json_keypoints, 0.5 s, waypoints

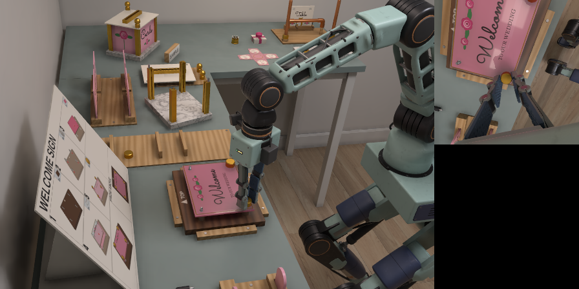R 543 142 70, 0 0 -100, -85 -53 0, 23. Base. Camera 823 893 761, -21 -80 -57, -97 21 6
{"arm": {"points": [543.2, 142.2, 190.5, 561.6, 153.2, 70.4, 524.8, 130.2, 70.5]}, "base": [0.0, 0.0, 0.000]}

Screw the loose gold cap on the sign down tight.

{"arm": {"points": [543.0, 139.3, 191.4, 555.7, 128.2, 71.4, 529.2, 148.0, 71.3]}, "base": [0.1, -0.2, 0.000]}
